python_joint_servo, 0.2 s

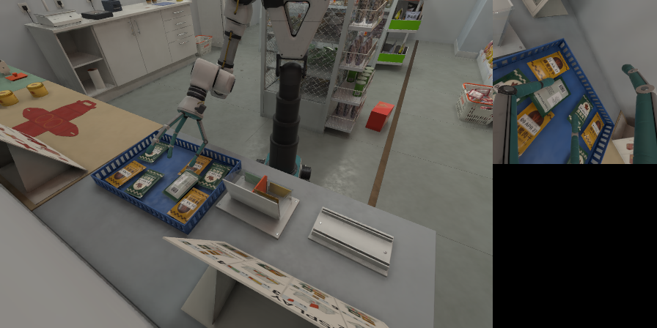R joints 4 19 -15 123 -6 -82 96, 589 -299 135, 70 -17 -69, 11 -93 34, 135, tips 0 -56 199, 95 55 195, -48 28 199. Torso joints 417. Base. Camera 1068 83 617, -71 -21 -68, -26 97 -3
arm.servo_j([0.071, 0.338, -0.267, 2.148, -0.097, -1.429, 1.683])
arm.gripper.move(0.135)
arm.move_thumb(0.000, -0.056, 0.199)
arm.move_index(0.095, 0.055, 0.195)
arm.move_middle(-0.048, 0.028, 0.199)
torso.move(0.417)
base.move(0.000, 0.000, 0.000)

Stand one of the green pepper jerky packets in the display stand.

arm.servo_j([0.029, 0.322, -0.285, 2.128, -0.182, -1.357, 1.713])
arm.move_thumb(0.000, -0.055, 0.199)
arm.move_middle(-0.049, 0.028, 0.199)
